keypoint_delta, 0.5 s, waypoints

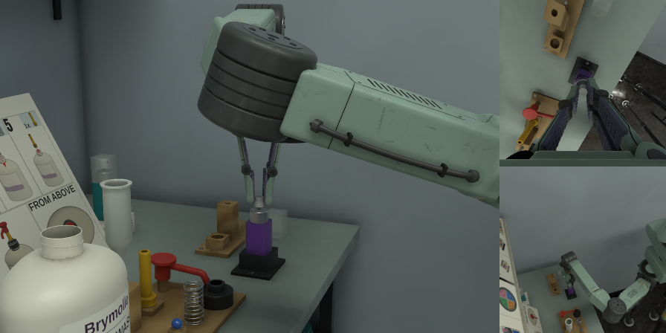R 14 296 1011, 0 100 1, 100 0 4, 13. Base. Camera 425, 0 25 97, 100 0 0

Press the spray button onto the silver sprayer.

R500505500487499500513499501 B500500500
